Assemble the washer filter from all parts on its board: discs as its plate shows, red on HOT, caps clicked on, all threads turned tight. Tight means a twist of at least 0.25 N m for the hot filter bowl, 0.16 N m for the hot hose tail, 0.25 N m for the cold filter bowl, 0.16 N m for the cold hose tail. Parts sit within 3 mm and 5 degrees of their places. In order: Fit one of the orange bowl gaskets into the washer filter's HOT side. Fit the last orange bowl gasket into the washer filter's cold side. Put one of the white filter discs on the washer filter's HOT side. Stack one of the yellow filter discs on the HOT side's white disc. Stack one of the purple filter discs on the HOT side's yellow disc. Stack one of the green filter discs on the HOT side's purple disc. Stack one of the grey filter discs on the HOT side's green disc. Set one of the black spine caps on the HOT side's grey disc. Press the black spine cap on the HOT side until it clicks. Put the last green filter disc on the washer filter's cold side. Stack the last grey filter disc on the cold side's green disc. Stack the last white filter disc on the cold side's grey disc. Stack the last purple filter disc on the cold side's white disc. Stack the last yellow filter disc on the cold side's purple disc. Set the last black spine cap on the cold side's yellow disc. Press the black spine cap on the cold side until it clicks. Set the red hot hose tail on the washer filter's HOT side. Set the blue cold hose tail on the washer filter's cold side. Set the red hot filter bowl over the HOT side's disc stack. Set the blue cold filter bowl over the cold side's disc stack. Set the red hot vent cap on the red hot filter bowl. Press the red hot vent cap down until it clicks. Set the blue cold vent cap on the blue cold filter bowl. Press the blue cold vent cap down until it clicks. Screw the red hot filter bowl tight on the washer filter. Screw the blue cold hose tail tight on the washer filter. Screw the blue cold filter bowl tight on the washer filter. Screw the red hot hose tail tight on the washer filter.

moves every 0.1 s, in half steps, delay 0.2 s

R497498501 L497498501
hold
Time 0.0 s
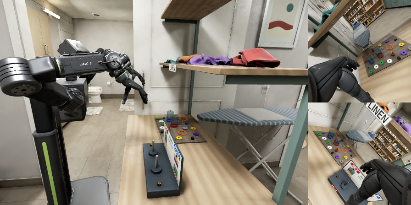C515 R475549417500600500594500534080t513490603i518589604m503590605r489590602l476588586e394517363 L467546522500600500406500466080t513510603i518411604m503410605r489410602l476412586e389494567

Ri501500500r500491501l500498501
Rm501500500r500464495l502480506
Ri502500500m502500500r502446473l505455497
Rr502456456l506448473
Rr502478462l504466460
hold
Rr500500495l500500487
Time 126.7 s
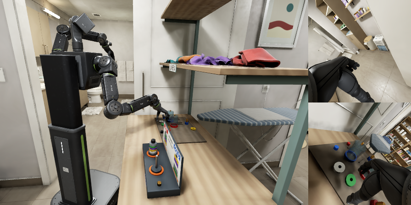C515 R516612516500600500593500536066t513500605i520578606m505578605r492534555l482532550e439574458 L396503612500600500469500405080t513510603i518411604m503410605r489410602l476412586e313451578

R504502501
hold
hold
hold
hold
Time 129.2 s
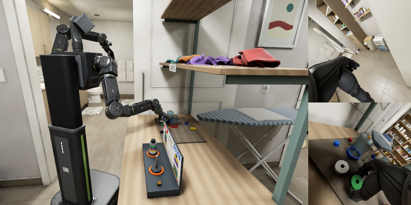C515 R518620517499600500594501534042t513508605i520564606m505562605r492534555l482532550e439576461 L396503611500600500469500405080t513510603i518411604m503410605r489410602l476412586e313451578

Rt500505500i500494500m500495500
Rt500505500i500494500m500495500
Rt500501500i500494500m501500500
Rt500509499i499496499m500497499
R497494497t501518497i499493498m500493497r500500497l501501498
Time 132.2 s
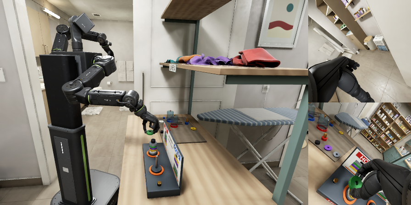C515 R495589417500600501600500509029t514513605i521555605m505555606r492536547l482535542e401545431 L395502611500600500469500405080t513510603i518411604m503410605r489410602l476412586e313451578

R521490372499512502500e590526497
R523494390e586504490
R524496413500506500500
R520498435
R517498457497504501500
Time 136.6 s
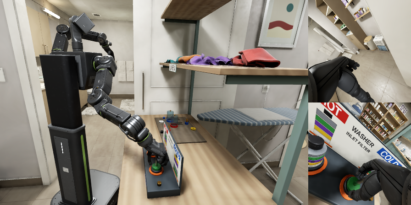C515 R502604384500600500600500499047t514506604i521566605m506566605r492535549l482534544e427553433 L396502611500600500469500405080t513510603i518411604m503410605r489410602l476412586e313451578

R485388561500492500500t500498500r500500502l500500501e446494496
R492392580500490500500t500502500l501500501e443486493
R501406600500488500500r500500502
R511422616502488501500
R519442627502490501500r500500502l500500501
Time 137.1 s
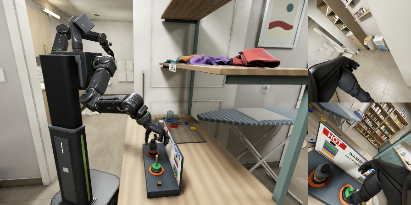C515 R501584395500600499600500505066t513500605i520578605m506578606r492534553l482533548e417552432 L395502611500600500469500405080t513510603i518411604m503410605r489410602l476412586e313451578

R526458632503492499500l500500501
R536476635503494499500l500500501
R542490635r500499501l500500502
R547506635e526520511
R548520631502500501500
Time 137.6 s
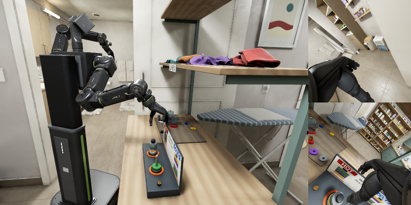C515 R506576421500600499600500510065t513500605i520578605m506578606r492534555l482533549e415554434 L395503611500600500469500405080t513510603i518411604m503410605r489410602l476412586e313451578

R547536626502504501500
R547552620503506499500e536524517
R545570609501510498500e535528523
R541588595501510498500
R535604578501510498500
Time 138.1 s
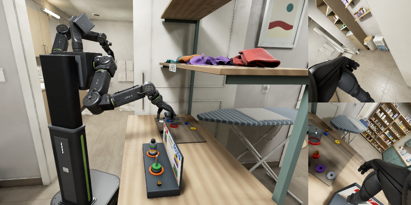C515 R516584446499600500600501507065t513500605i520578605m506578606r492533556l482533550e422559437 L396503611500600500469500405080t513510603i518411604m503410605r489410602l476412586e313451578

R526612560501510498500
R517610542500508500500
R508598526
R504576514
R498556506
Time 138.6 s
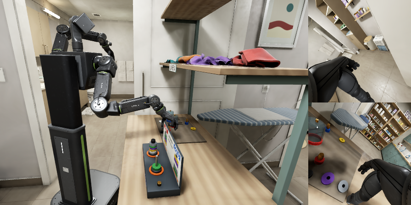C515 R522605458500600500600500500065t513500605i520578605m506578606r492533556l482533550e425568446 L396503611500600500469500405080t513510603i518411604m503410605r489410602l476412586e313451578

R497534501
R498520499
hold
hold
hold
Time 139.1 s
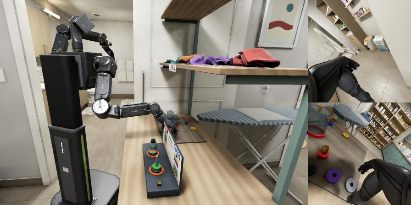C515 R522613458500600500600500500065t513500605i520578605m506578606r492533556l482533550e425570449 L396503611500600500469500405080t513510603i518411604m503410605r489410602l476412586e313451578

hold
R498512499t500504500i500496500m500495500
R498526499
R499536497t500504500i500496500
R499536497t500504500i500496500m500495500
R499530497t500504500i500496500m500495500
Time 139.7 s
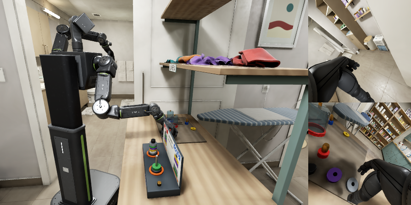C515 R522616458500600500600500500058t513503605i520575605m506574606r492533556l482533550e425571449 L396503611500600500469500405080t513510603i518411604m503410605r489410602l476412586e313451578

R498522499t500504500i500496500m500495500
R498512499t500504500i500495500m500495500
Rt500504500i500495500m500494500
Rt500504500i500495500m500494500
Rt500504500i500495500
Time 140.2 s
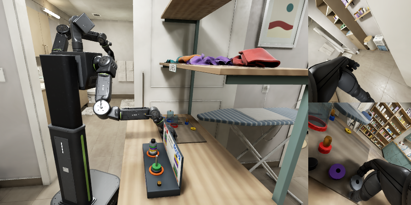C515 R522621458500600500600500500046t513509605i520568605m506567606r492533556l482533550e425572451 L396503611500600500469500405080t513510603i518411604m503410605r489410602l476412586e313451578

Rt500504500i500495500m500494500
Rt500504500i500495500m500494500
Rt500504500i500495500m500494499
Rt500504500i500494500m500493499
Rt500501500i500497500m500493499
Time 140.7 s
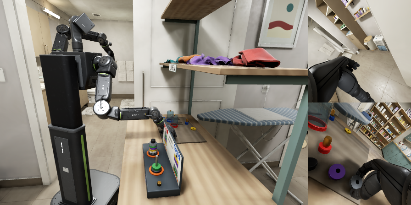C515 R522620458500600500600500500034t513514605i520561606m506561606r492533556l482533550e425572451 L396503611500600500469500405080t513510603i518411604m503410605r489410602l476412586e313451578

Rt500504499m500498499
R498494499t501513497i499494498m499496498r500501498l500500498
R498486499t501522495i499490497m499492497r500500497
R499468496501502498500t501523494i499489497m499490496l501500498
R503446492t501523494i499488497m500489496r500500498l501500498
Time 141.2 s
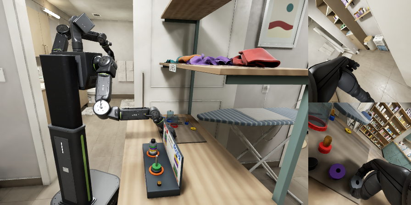C515 R522620458500600500600500500030t513516604i520558605m505559605r492534554l482533549e425572450 L396503611500600500469500405080t513510603i518411604m503410605r489410602l476412586e313451578

R508424484500506500500m500488496r500500498
R517404470500508500500r500500498l500500498
R523390451500510500500r500500498l500500498
R527384433500512500500
R526388418500512500500t502523494r500500498l500500498
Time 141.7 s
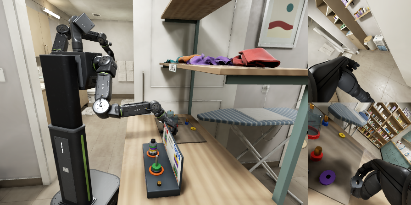C515 R525606454500600500600500496029t513516604i520557605m505558605r492534551l482533546e427568446 L396503611500600500469500405080t513510603i518411604m503410605r489410602l476412586e313451578

R521394403500514500500
R512404392500512500500
R500410384500510500500r499501498l500501499
R489420378500508500500
R476430373
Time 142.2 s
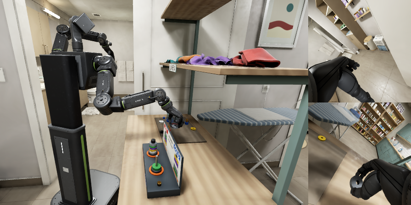C515 R529585435500600500599500488029t513516604i520557605m505558605r492534549l482533544e433557437 L396503611500600500469500405080t513510603i518411604m503410605r489410602l476412586e313451578

R462444371498506499500
R450456369
R437472370
R427486373r500501499l500501499
R419504381
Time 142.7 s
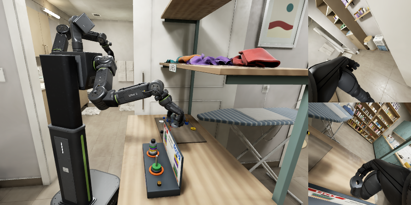C515 R521574407500600500599500485029t513516604i520557605m505558605r491534548l482534544e429548430 L396503611500600500469500405080t513510603i518411604m503410605r489410602l476412586e313451578

R414522388
R417538404500502500500
R425548423500504500500
R442550446e483522513
R461546467498504499500e495534520
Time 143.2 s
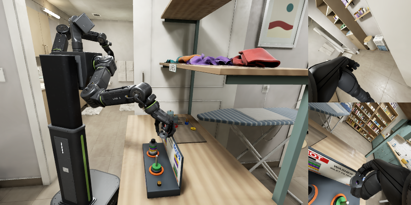C515 R505580387500600501599500484029t513516604i520557605m505558605r491535547l482535543e422546429 L395502611500600500469500405080t513510603i518411604m503410605r489410602l476412586e313451578

R479536482e506532519
R490526492e506524513
R494514498
hold
hold
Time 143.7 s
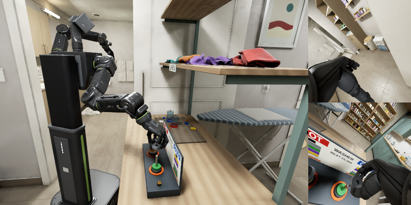C515 R502586384500600500598500482029t513516604i520557605m505558605r491535547l482535543e421551432 L396503611500600500469500405080t513510603i518411604m503410605r489410602l476412586e313451578

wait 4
R499500502
hold
hold
R501518503
R503536503
R503544503
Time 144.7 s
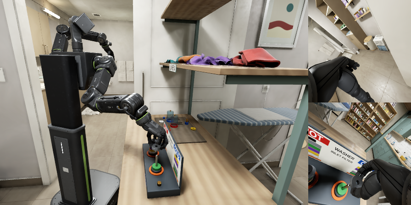C515 R501586384500600500598500482029t513516604i520557605m505558605r491535547l482535543e421552432 L395502611500600500469500405080t513510603i518411604m503410605r489410602l476412586e313451578

R501540503
R499530502
R499524502
R497520501
R497520501
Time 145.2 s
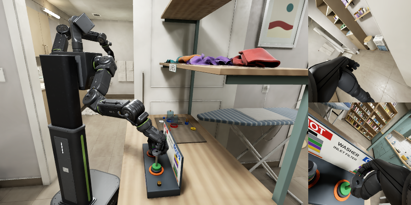C515 R502594384500600500598500482029t513516604i520557605m505558605r491535547l482535543e423554434 L396502611500600500469500405080t513510603i518411604m503410605r489410602l476412586e313451578

R497532501
R499544502
R499552502
R499552502
R497544501
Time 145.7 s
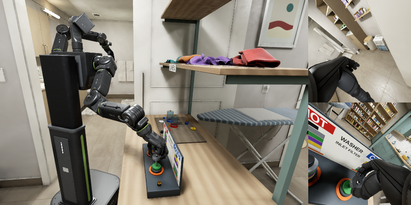C515 R502600384500600500598500482028t512516604i520557605m505558605r491535547l482535543e424556435 L396502611500600500469500405080t513510603i518411604m503410605r489410602l476412586e313451578

R497532501
Rt504523494i498489497m500489496r500501500
hold
hold
hold
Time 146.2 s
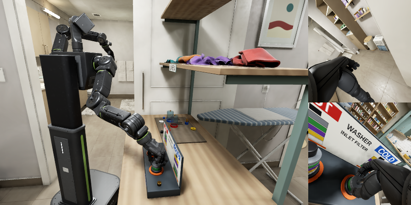C515 R502608384500600500598500482028t513516604i520557605m505558605r492536547l482535543e425558436 L396502611500600500469500405080t513510603i518411604m503410605r489410602l476412586e313451578

Rt502518496i498492498m500492497
Rt501506499i499497499m500497499
Rt500499500i500501500m500501500
Rt500499500m500501500
R499488504502498501500t500498500i500502500m500502500
R497476503500496500500t500498500i500502500m500502500
R495454509500490500500t500495500i500507500m500506500r500499501l500499501
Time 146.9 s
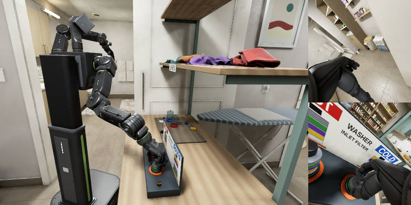C515 R502607384500600500598500482033t513514604i520559605m506560605r492536547l482535543e425558436 L395503611500600500469500405080t513510603i518411604m503410605r489410602l476412586e313451578

R492436518500484500500t500491500i500512500m500511500
R485426543500474500500t500487500i500516500m500515500r500498505l500498504
R476424570500464500500i500513500m500513500r500499504l500499503
R470438598500456500500t500494500e444508510
R468456616502452501500r500500502l501500504
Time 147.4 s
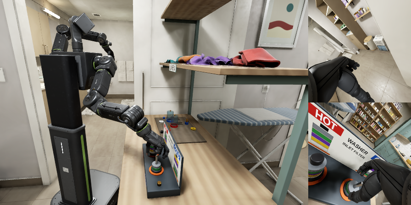C515 R501596390500600499600500495061t513502605i520576606m506575606r492534551l481533546e420556435 L396502611500600500469500405080t513510603i518411604m503410605r489410602l476412586e313451578

R471476627502450501500
R473490633502450501500r500500502e447508518
R478498636503450499500r500500502e449502512
R480502637503450499500
R484504638504450501500r500500502
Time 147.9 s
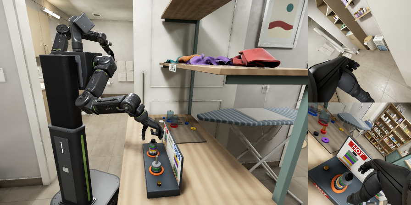C515 R495591414500600499596500527066t513500605i520578605m506579606r492534554l482533550e409558438 L395502611500600500469500405080t513510603i518411604m503410605r489410602l476412586e313451578

R486506637504450501500
R493508637502450501500
R498508635502450501500e499494497
R502508634502450501500e507470475
R505506633502450501500e517452457
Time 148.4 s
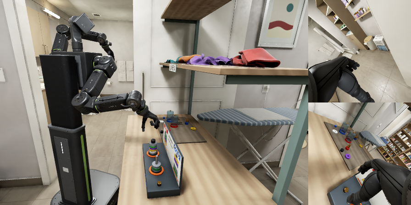C515 R493592443500600499580501561066t513500605i520578605m506579606r492534555l482533550e405560440 L395503611500600500469500405080t513510603i518411604m503410605r489410602l476412586e313451578

R507508634503450499500e534464463
R509508634503450499500e548486478
R513508634503450499500e564506493
R517506633502450501500e578516502
R522506632502450501500e594506497
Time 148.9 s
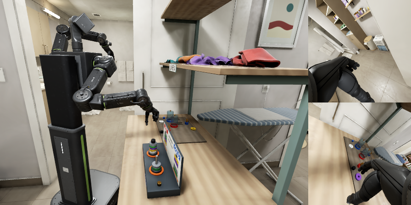C515 R495593467500600499558501582066t513500605i520578605m506579606r492534555l482533550e411554434 L395502611500600500469500405080t513510603i518411604m503410605r489410602l476412586e313451578

R524506631502450501500e606494494
R528508628502450501500e616496502
R530510627502450501500e621504518
R535512626503450499500
R538516628501452498500
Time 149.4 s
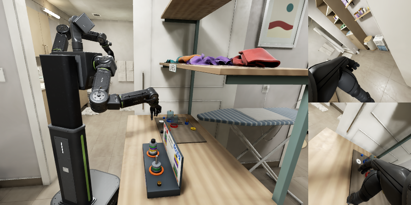C515 R501596495499600500523500597066t513500605i520578605m506579606r492534555l482533550e432555435 L396503611500600500469500405080t513510603i518411604m503410605r489410602l476412586e313451578

R542518624501452498500e635496551
R544524623501452498500e639484557
R545532615501452498500e631482569
R544542606501454498500
R540550586501458498500
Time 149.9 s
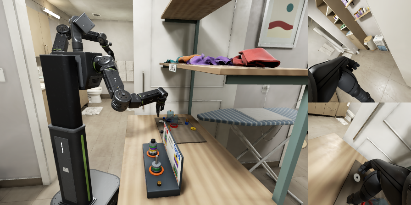C515 R508600518500600500492500600066t513500605i520578605m506579606r492534555l482533550e459554445 L396503611500600500469500405080t513510603i518411604m503410605r489410602l476412586e313451578

R530554565501464498500
R520550541501472498500
R511542523501480498500
R503528510
R501516503502494501500
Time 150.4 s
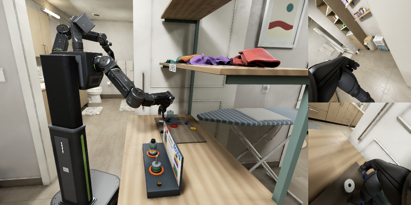C515 R515610531500600500469500595066t513500605i520578605m506579606r492534555l482533550e472555459 L396503612500600500469500405080t513510603i518411604m503410605r489410602l476412586e313451578

R498508499
hold
hold
hold
R498498499
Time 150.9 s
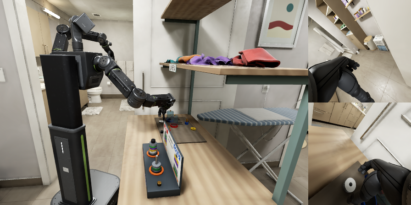C515 R515613532499600500466500594066t513500605i520578605m506579606r492534555l482533550e472556461 L396503611500600500469500405080t513510603i518411604m503410605r489410602l476412586e313451578

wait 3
R499498497
hold
hold
R497512497499500497500t500505500i500495500m500495500
R495524496
R495534496
R495534496t500504500i500495500m500495500
R495528496t500504500i500495500m500495500
R494520498t500504500i500495500m500495500
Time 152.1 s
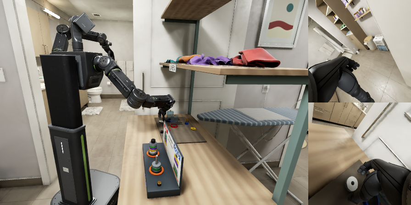C515 R515617531500600500466500594056t513504605i520574605m506574606r492534555l482533550e472558462 L396503611500600500469500405080t513510603i518411604m503410605r489410602l476412586e313451578

R496512499t500504500i500495500m500495500
Rt500504500i500495500m500495500
Rt500504500i500495500m500495500
Rt500504500i500495500m500494500
Rt500504500i500495500m500494500
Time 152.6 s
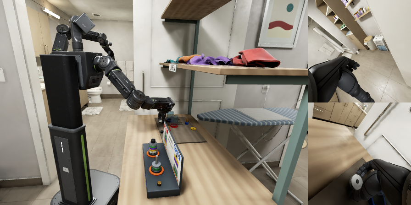C515 R514620531500600500466500594043t513510605i520566605m505566606r492534555l482533550e471559463 L396503611500600500469500405080t513510603i518411604m503410605r489410602l476412586e313451578

Rt500504500i500495500m500494500
Rt500504500i500495500m500494500
Rt500500499i500495500m500499500
Rt500504500i500498500m500497499
R499498497t501513498i499495499m500494498r500500498l500500499
